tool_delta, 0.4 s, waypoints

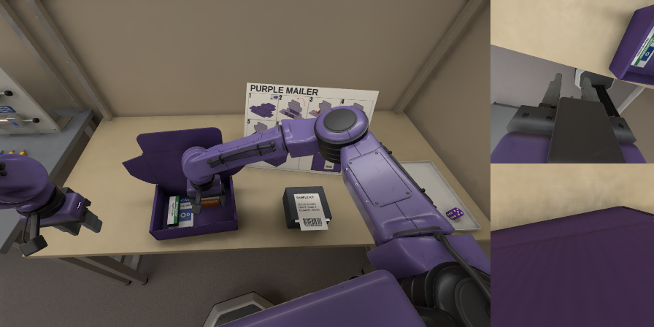R -120 630 328, 0 100 0, 99 0 13, 80. L -392 503 194, 0 100 1, 99 0 14, 40. Base. Head -16 52. Camera 646, 0 79 62, 100 0 0

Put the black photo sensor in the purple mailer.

R500500480500500500500 L500501500 B500500500 E501500
